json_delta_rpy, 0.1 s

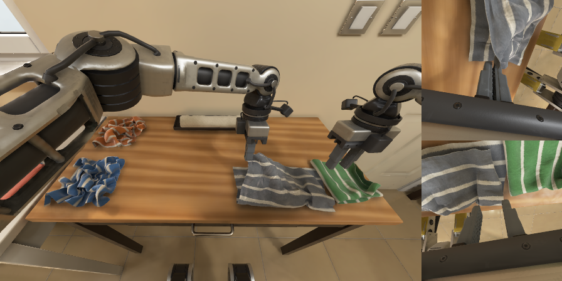R 352 -341 933, -15 3 -99, 8 -100 -4, 32. L 399 -114 913, -24 -1 -97, -97 6 24, 2. Base. Head 0 46. Camera 121 0 1260, 70 0 -72, 0 -100 0

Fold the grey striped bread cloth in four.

{"right": {"position": {"x": 2.4, "y": -1.7, "z": 5.2}, "rotation": {"roll": 1.7, "pitch": -1.0, "yaw": 2.5}}, "left": {"position": {"x": 2.8, "y": 4.2, "z": 14.8}, "rotation": {"roll": 0.0, "pitch": -1.7, "yaw": 0.3}, "grip": 0.00}}
